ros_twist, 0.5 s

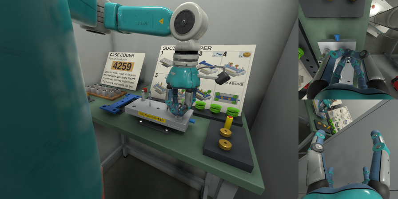R 419 -253 300, 39 91 -16, 91 -36 20, 126, tips 0 -73 123, 72 0 123, 0 72 123, -72 0 123. L 355 296 87, -1 0 -100, -29 -96 0, 6, tips 0 10 123, 10 0 123, 0 -10 123, -10 0 123. Base. Head 59 23. Camera 124 79 255, 47 79 -40, 86 -52 0

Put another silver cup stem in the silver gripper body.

right_twist: {linear: {x: 0.000, y: 0.000, z: 0.000}, angular: {x: 0.00, y: 0.00, z: 0.00}}
right_gripper: {position: 0.126}
right_thumb: {thumb_x: 0.000, thumb_y: 0.000, thumb_z: 0.000}
right_index: {index_x: 0.000, index_y: 0.000, index_z: 0.000}
right_middle: {middle_x: 0.000, middle_y: 0.000, middle_z: 0.000}
right_ring: {ring_x: 0.000, ring_y: 0.000, ring_z: 0.000}
left_twist: {linear: {x: 0.000, y: 0.000, z: 0.000}, angular: {x: 0.00, y: 0.00, z: 0.00}}
left_gripper: {position: 0.016}
left_thumb: {thumb_x: 0.000, thumb_y: 0.034, thumb_z: 0.013}
left_index: {index_x: 0.044, index_y: 0.000, index_z: 0.020}
left_middle: {middle_x: 0.000, middle_y: -0.047, middle_z: 0.021}
left_ring: {ring_x: -0.046, ring_y: 0.000, ring_z: 0.021}
cmd_vel: {linear: {x: 0.000, y: 0.000}, angular: {z: 0.000}}
head: {pan: 0.00, tilt: 0.00}
